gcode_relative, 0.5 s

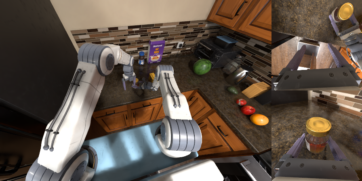R 886 -176 33, 69 59 -42, 65 -76 0, 75. L 735 -94 182, 0 0 -100, 32 -95 0, 80. Camera 234 -19 748, 61 -16 -78, -25 -97 0

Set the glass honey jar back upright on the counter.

T1 G91 G1 X-9.3 Y-8.2 Z5.5 A0.0 B0.0 C0.0 S79.8
